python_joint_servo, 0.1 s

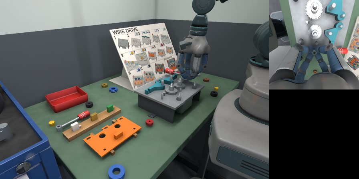R joints 83 -95 -10 141 0 46 66, 319 -117 106, 5 1 -100, 58 -81 2, 11, tips 0 -14 157, 15 0 157, 0 16 157, -15 0 156. Torso joints 573. Base. Camera 133 524 364, 52 -72 -45, -82 -58 -1
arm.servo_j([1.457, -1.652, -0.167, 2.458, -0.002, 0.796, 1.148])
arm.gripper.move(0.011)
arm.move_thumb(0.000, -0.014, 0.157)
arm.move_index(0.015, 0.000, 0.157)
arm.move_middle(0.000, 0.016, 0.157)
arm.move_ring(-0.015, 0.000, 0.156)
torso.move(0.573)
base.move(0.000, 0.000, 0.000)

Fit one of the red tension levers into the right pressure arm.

arm.servo_j([1.456, -1.652, -0.166, 2.462, -0.002, 0.790, 1.149])
arm.gripper.move(0.000)
arm.move_thumb(0.000, 0.003, 0.147)
arm.move_index(-0.014, 0.000, 0.137)
arm.move_middle(0.002, -0.013, 0.138)
arm.move_ring(0.011, 0.000, 0.139)
